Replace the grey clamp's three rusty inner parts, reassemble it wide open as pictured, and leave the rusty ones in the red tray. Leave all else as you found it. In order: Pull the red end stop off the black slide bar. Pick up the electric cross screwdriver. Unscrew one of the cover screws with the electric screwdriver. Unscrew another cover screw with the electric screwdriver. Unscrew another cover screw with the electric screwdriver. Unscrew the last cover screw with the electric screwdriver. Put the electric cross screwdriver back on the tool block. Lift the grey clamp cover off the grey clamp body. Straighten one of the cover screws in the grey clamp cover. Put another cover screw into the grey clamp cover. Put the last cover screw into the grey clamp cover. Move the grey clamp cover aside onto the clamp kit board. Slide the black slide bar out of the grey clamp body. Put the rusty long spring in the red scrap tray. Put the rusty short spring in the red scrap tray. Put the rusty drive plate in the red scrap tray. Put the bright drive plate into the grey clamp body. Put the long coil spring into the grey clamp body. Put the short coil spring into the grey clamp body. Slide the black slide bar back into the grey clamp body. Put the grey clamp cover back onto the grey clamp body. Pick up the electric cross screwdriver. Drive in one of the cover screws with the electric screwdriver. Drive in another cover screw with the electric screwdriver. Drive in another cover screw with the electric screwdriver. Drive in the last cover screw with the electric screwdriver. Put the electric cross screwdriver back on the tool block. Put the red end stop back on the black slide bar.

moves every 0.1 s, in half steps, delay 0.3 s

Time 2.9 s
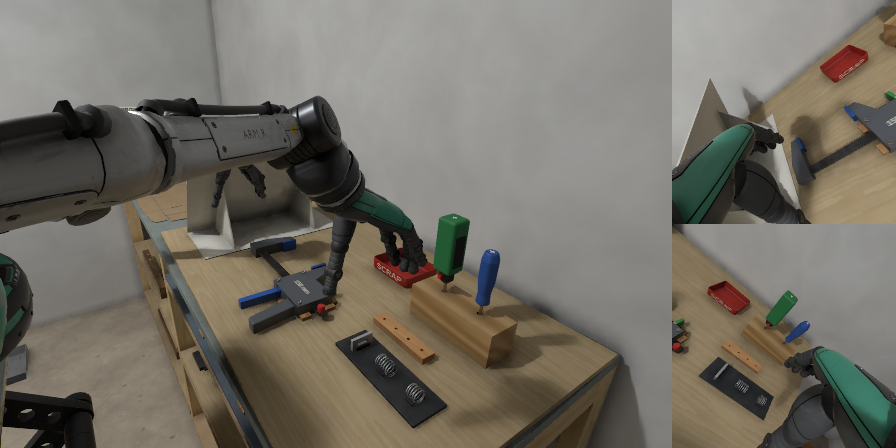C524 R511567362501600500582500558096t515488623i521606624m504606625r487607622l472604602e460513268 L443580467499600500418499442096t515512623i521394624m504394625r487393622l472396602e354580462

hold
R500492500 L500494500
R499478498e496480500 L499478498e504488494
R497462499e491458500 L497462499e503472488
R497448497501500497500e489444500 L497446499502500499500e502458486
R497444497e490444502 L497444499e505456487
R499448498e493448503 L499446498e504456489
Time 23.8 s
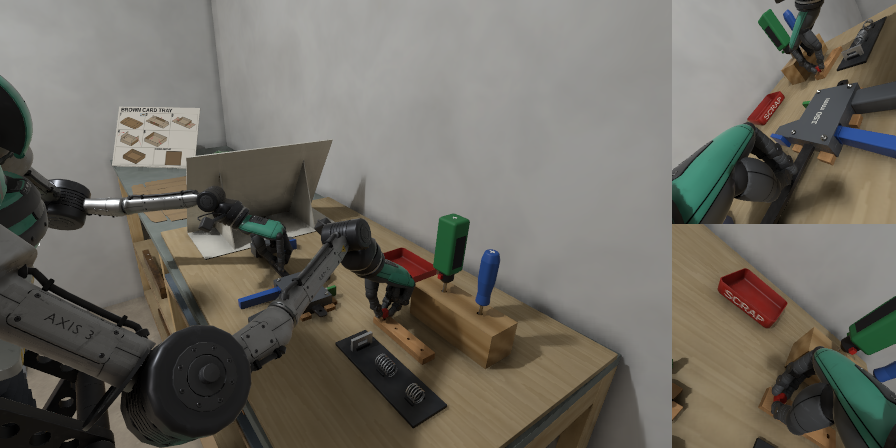C524 R526617408500600500584500554006t515535624i524555625m506559625r490543556l478542551e466573319 L467618454527596498404527509000t515452622i524449626m505452624r490457556l478458551e347580455

R497500497
R499502494t501516495i498494498m500490496
R504502494t501513496i499495498m500492496
R505502496
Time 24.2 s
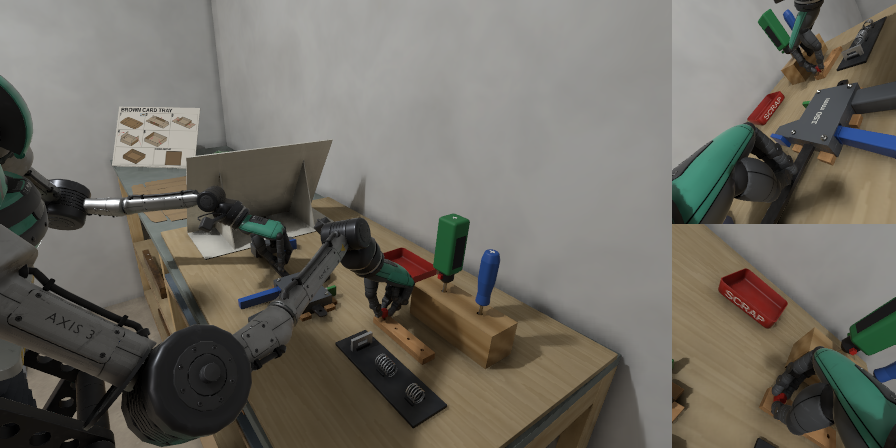C524 R526617408500600500584500554006t515535624i524555625m506559625r490543556l478542551e466573319 L467618454526596498404527509000t515452622i524449626m505452624r490457556l478458551e347580455

R506502499t501515495i499494498m499491496
R507502501t501517494i498493498m499490496
R504500505t501519493i498492497m499489495
R502500505
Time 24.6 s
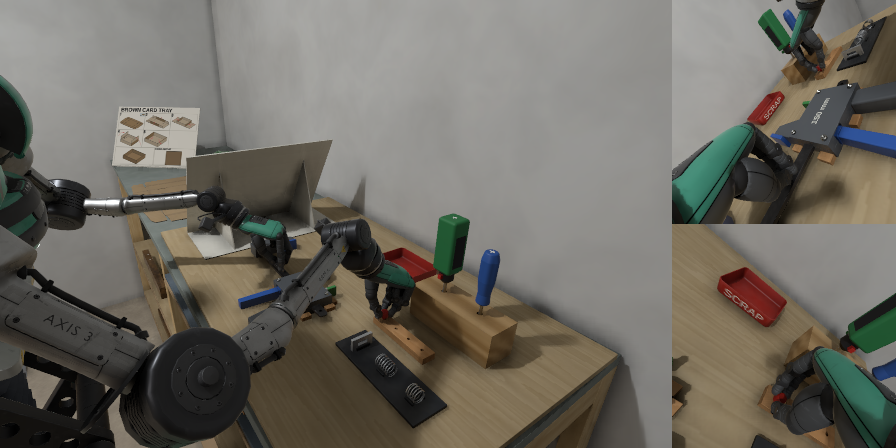C524 R526617407500600500584500554007t515535624i524555625m507559625r490543556l478542551e466573318 L467618454526596498404527509000t515452622i524449626m505452624r490457556l478458551e347580455

R499500507t501516494i498493497m500490495
R495500504t501514495i498495498m500491496
Rt501516495i498494498
R497502499t501513496i499495498m499492497
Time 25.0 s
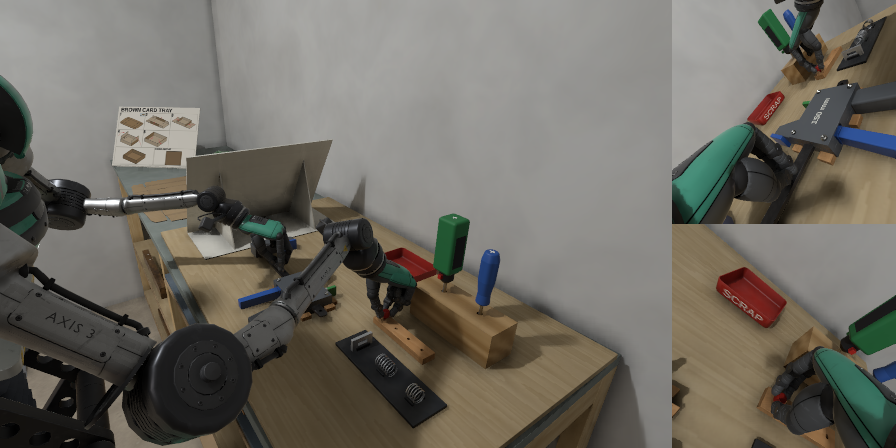C524 R527617407500600500584500554006t515535624i524554625m506558625r490543556l478542551e466573319 L467618454526596498404527509000t515452622i524449626m505452624r490457556l478458551e347580455

R501504497
R501506497t501514495m499491496
Rt501515495i498494498m500491496
R500502500
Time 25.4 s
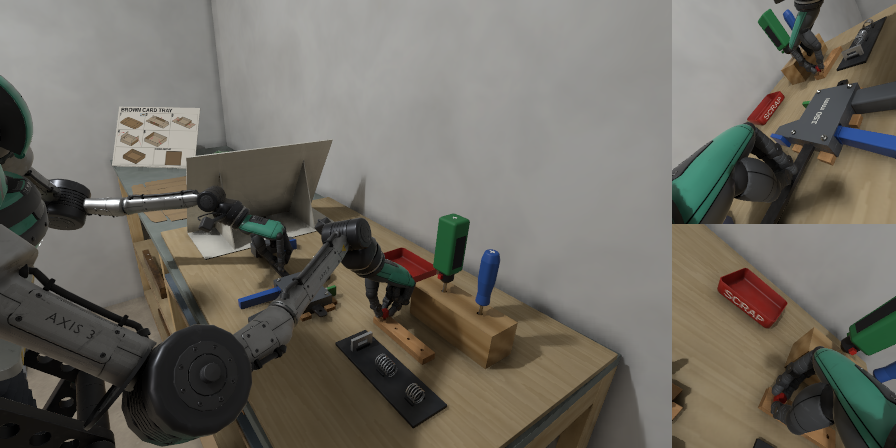C524 R526617408500600500584500554007t515535624i524555625m506559626r490543556l478542551e466573319 L467618454526596498404526509000t515452622i524449626m505452624r490457556l478458551e347580455

R500502500
hold
hold
hold
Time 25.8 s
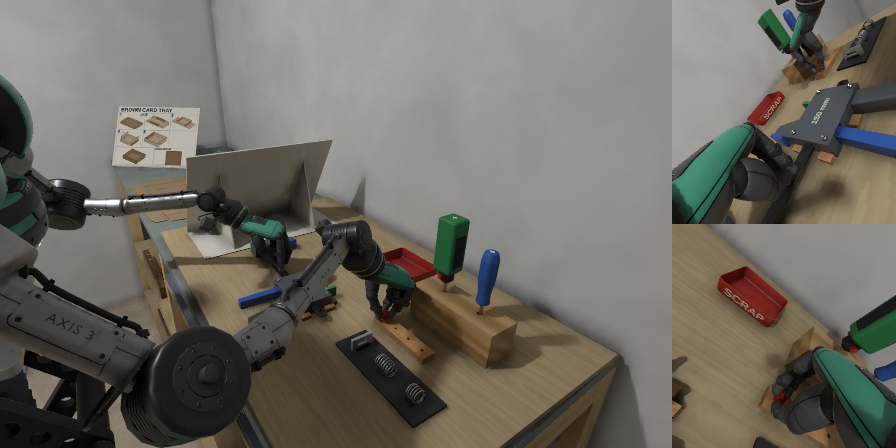C524 R526618407500600500584500554006t515535624i524555625m506559626r490543556l478542551e466573319 L467618454526596498404526509000t515452622i524449626m505452624r490457556l478458551e347580455

R500502500t500511496i499495498m500493497
Rt500504499i500498499m500498499
Rt500499500i500501500m500501500
R500502500t500499500i500502500m500501500
Rt500498500i499502500m500502500
Rt500498500i500503500m500502500
